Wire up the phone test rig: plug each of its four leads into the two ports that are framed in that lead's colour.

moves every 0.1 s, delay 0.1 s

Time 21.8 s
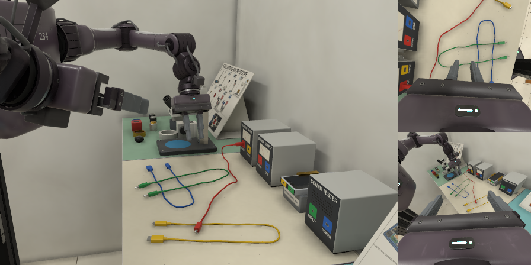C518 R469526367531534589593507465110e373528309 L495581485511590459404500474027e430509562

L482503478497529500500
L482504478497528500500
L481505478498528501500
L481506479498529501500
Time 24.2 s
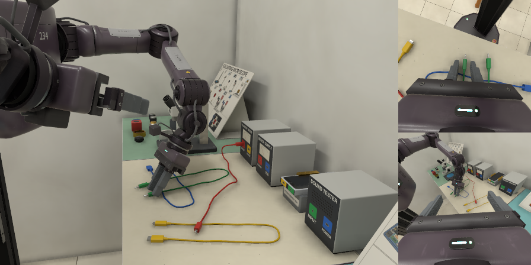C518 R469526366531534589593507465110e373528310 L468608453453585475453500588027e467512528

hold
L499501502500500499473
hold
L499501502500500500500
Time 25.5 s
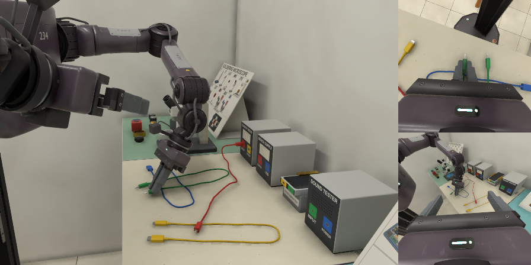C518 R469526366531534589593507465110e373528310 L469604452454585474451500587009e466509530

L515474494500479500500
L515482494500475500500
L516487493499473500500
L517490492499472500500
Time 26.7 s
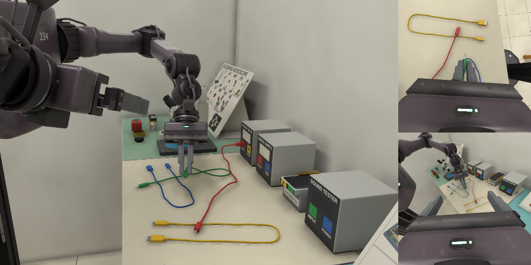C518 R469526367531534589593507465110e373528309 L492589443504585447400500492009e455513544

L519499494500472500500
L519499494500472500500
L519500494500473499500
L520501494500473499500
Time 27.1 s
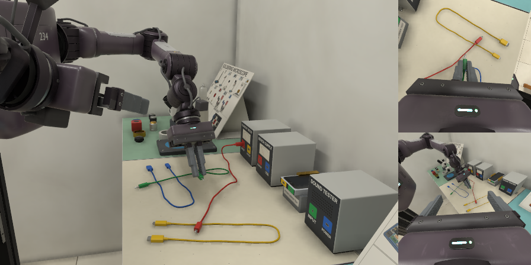C518 R469526367531534589593507465110e373528309 L502589440527585455415500447009e460515539

L520501494500472500500
L520501494500472500500
L519501495500473500500e517500469
L519502496500473500500e516500465
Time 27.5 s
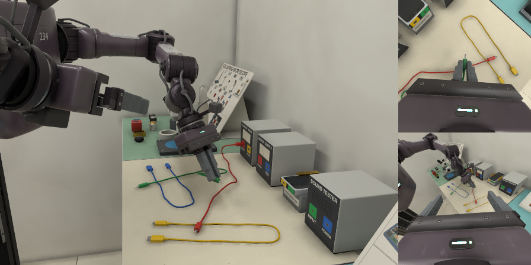C518 R469526366531534589593507465110e373528309 L512590437544585471444500417009e467517528

L520502496500472499500e516502463
L519503496500472499500
L519503497500472500500
L520504497500473500500
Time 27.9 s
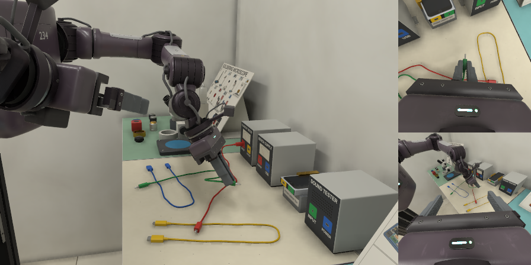C518 R469526366531534589593507465110e373528310 L520591435552585489478500402009e472517515

L522505498500475500500e507496457
L525505499500478500500e504493458
L527504500500485499500e502498470
L525506501499492499500
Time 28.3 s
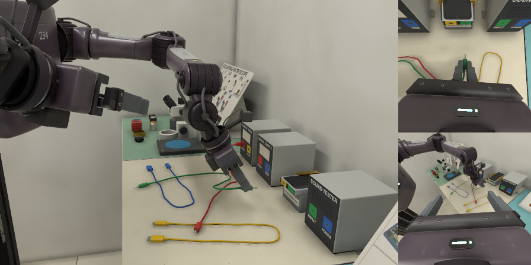C518 R469526366531534589593507465110e373528310 L530594434552585509516501401009e475517497

L520505503
L512503504500500500500
L505501502
hold
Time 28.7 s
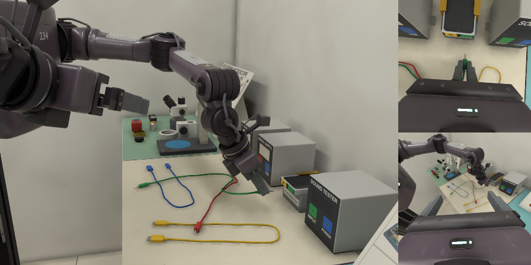C518 R469526367531534589593507465110e373528310 L540596435551585513524500403009e475518492

hold
hold
L507499503
L516499505
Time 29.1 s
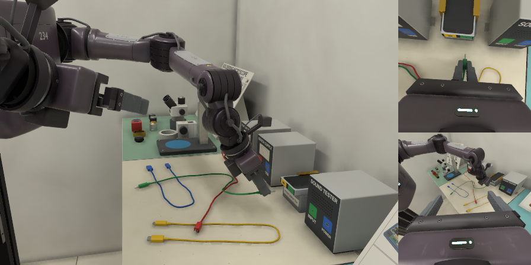C518 R469526366531534589593507465110e373528310 L540596434552585513523500403009e475518492

L517499505
L513499505
L510499504
L508499503
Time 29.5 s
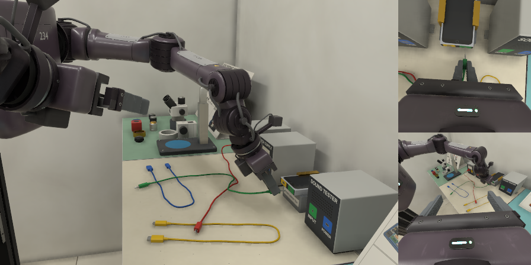C518 R469526366531534589593507465110e373528310 L547597436551585513523500403009e475518490

L507499503
L506499503
L506499503
L506499502
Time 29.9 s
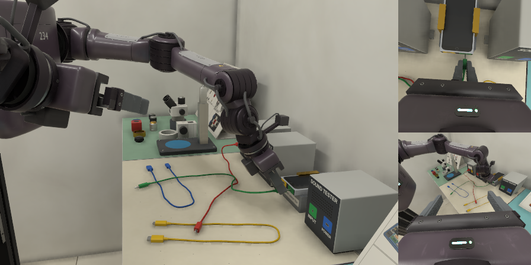C518 R469526366531534589593507465110e373528310 L551597437551585513523500403009e475518489

L508499503
L510499503
L510499503
L512499504
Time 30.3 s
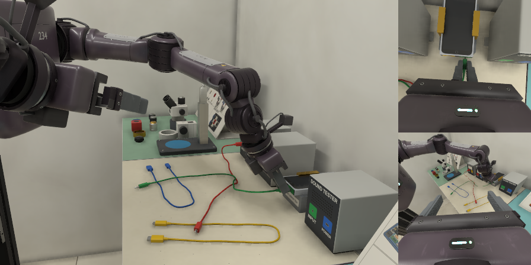C518 R468526366531534589593507465110e373528309 L552596438550586513523501403009e475518487

L512499504
L512499504499499497500
hold
hold
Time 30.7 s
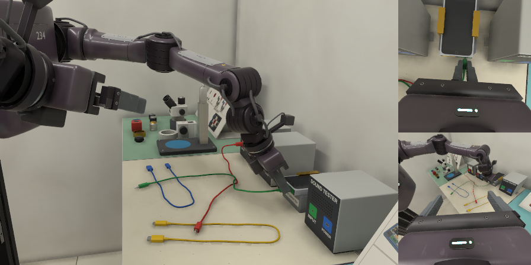C518 R468526366531534589593507465110e374528309 L552596438550586513523501403009e475518486

L513499504
L514499504
L516499504
L517499505
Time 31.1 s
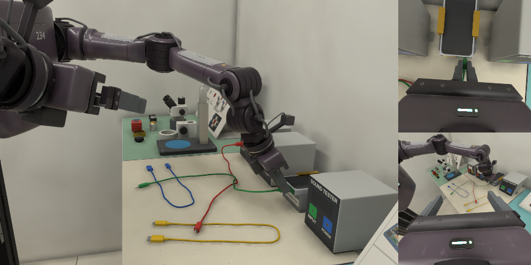C518 R468526366531534589593507465110e374528309 L552596438549586513523501403009e475518486

hold
hold
L518499505
L519499505
L521499505
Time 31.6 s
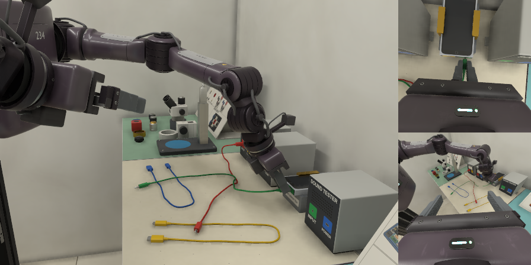C518 R468526366531534589593507465110e374528309 L553596438548587513523501403009e475518485

L522499506
hold
hold
hold
L510498503
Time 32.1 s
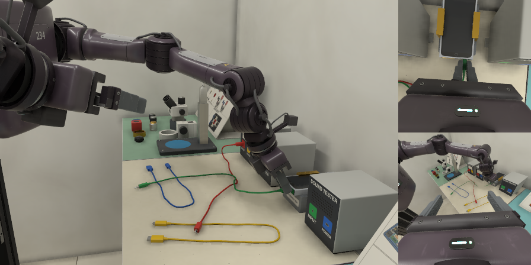C518 R468526366531534589593507465110e374528309 L554597438548587512523501403009e475518484

L504498502
L500498501
L498498501
L497498501
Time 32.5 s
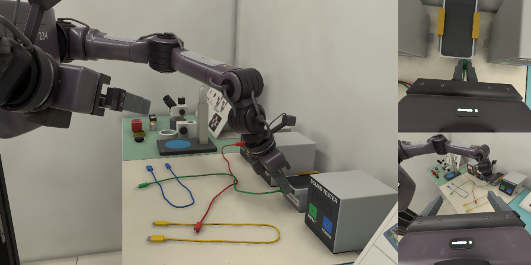C518 R469526367531534589593507465110e374528309 L554597438550586512524500403009e475518487

hold
hold
hold
L498498501
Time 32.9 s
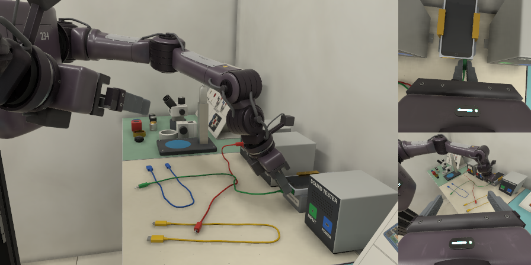C518 R469526366531534589593507465110e373528310 L554597438552585512524500403009e475518488

hold
hold
hold
L497498501500500500513
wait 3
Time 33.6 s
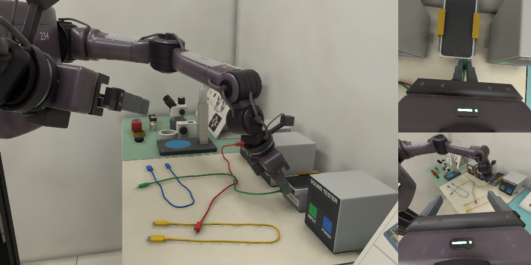C518 R469526366531534589593507465110e373528310 L554597438552585512524500403009e475518488

hold
hold
hold
L497496501
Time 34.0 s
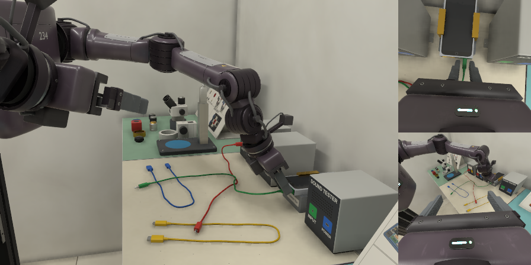C518 R469526366531534589593507465110e373528310 L553596438552585512524500403022e475518488

L493490500
L487480498500503498500
L482473497501507495500
L482472498501513490500
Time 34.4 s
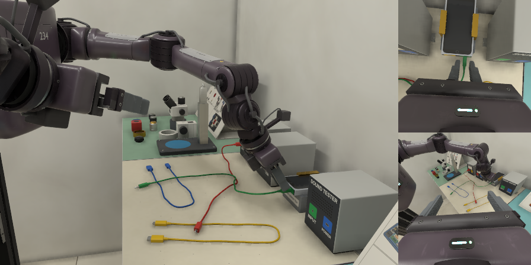C518 R469526366531534589593507465110e373528310 L550592437553584512522500402022e476516491

L483475498501518486506
L484478498500520484500
L484478497499521484500
L485481498498518486500
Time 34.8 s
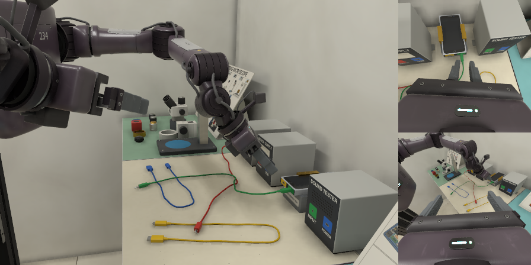C518 R469526367531534589593507465110e373528310 L543581435569572498497500400022e474510507

L488484498498515489500
L490487498498511493500
L492489499499506496500
L495493500499502498500
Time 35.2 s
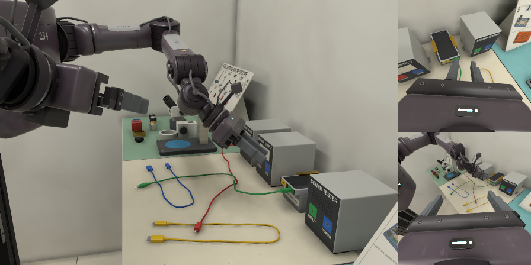C518 R469526367531534589593507465110e373528310 L538574434578559479474500403028e470506521

hold
hold
hold
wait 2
L500499502
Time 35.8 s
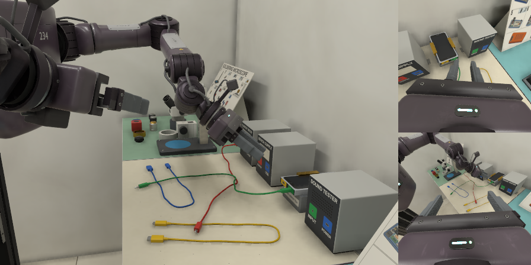C518 R469526366531534589593507465110e373528310 L537572434579557477472500404028e469505523

hold
hold
hold
L493501498500502500500
L486503496500504500500
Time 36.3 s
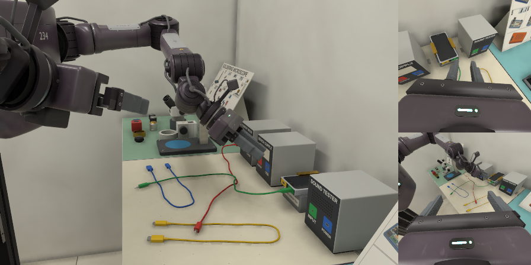C518 R469526366531534589593507465110e373528310 L537572434578558477472500404028e469505523

L481504494500510500500
L478505493500517500500
L477506493500522500500e490495520
L477507492500526501500e490495518
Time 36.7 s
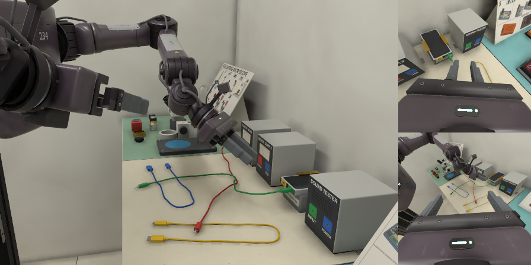C518 R469526366531534589593507465110e373528310 L528575430572558462454500411028e466504530

L476507491500528501500
L476507491500528500500
L477509491500527500500
L477510491500527500500
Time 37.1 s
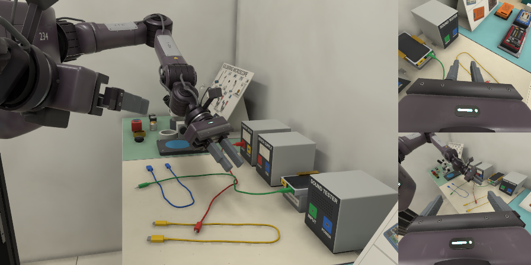C518 R469526367531534589593507465110e373528309 L519578427554559439425500434028e462504535

L477512491501527500500
L479513492501527500500
L480514491500527501500e509500486
L481515491500527501500
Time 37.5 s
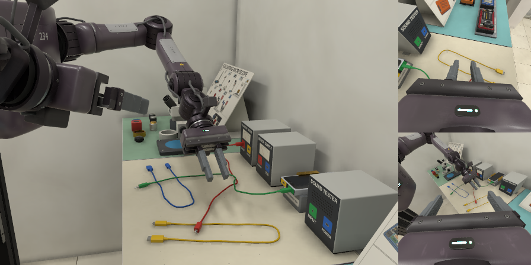C518 R469526366531534589593507465110e373528309 L510583422525560424405501469028e463505535

L483517492501526500500
L485519493501525500500
L487519494500521500500e511515478
L491518494499516500500
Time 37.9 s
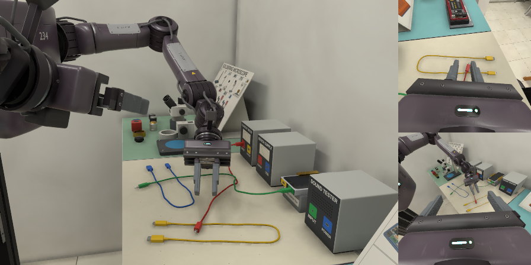C518 R469526366531534589593507465110e373528310 L502592417489560421401500513028e469509524

L494516496500510500500
L496512498500505500500
L498506500
L499502501
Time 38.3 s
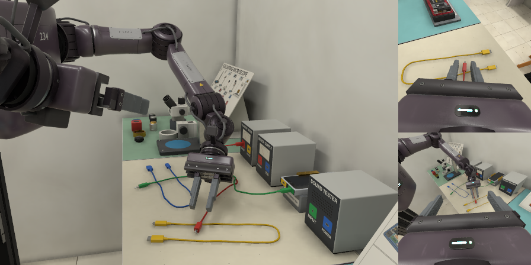C518 R469526366531534589593507465110e373528310 L500599415479560423404500527028e471512519

hold
hold
L498503498
L497507495
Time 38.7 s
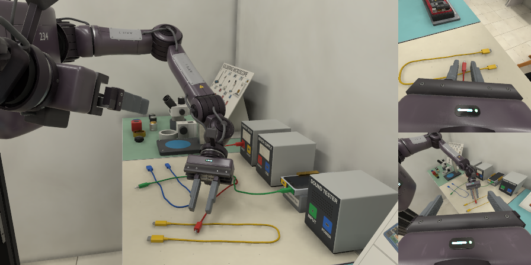C518 R469526367531534589593507465110e373528310 L500600415479560423403500526028e471513518

L497512495
L498515497
L499513500
L499508501500500499500
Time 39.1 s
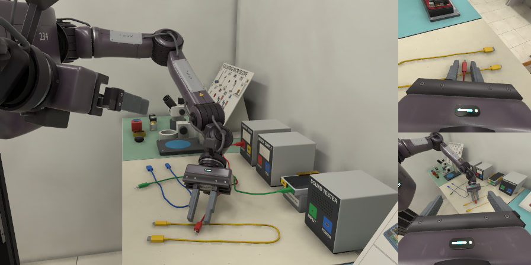C518 R469526366531534589593507465110e373528310 L500605413479560423404500526028e472516516

L499504501
hold
L499499501
L499499501500500500472
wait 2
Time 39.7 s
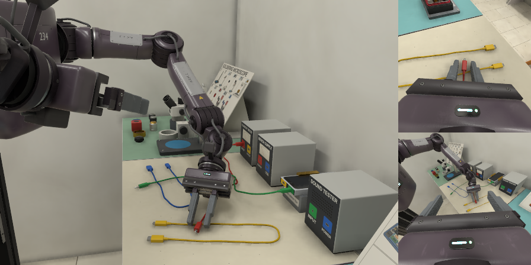C518 R469526366531534589593507465110e373528310 L499607413479560423404500526028e472517515

hold
hold
hold
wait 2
L499491502
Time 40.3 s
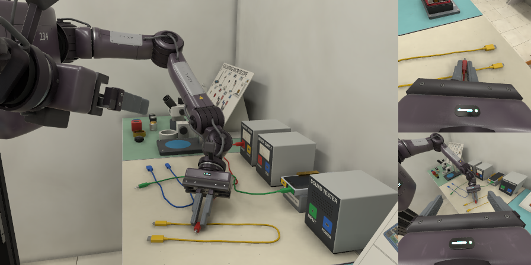C518 R469526366531534589593507465110e373528310 L499607413479560423404500526011e472517515

L500483505500499500500
L503474513500494500500
L505469521500487500500
L506473527500480500500
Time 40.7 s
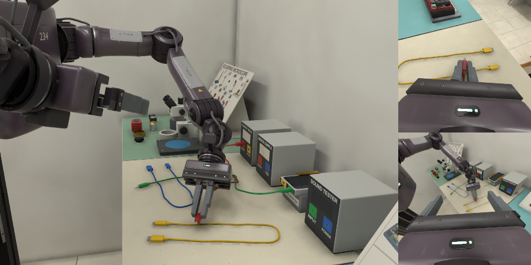C518 R469526366531534589593507465110e373528310 L501598417485560422402501519011e469511525

L507480530500475500500
L508486531499472500500
L509489532499472500500
L510492532500472500500
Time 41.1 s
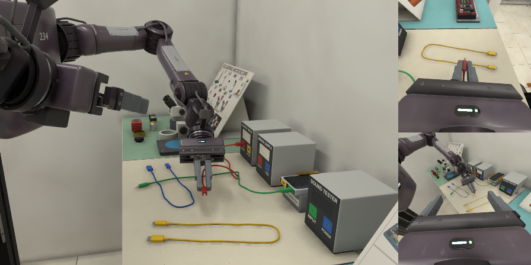C518 R469526367531534589593507465110e373528310 L503591428512560421401500486011e460509539

L511494532500472500500e479500522
L511496532500472500500e483502517
L511498532500472500500e485503513
L511499533500472500500
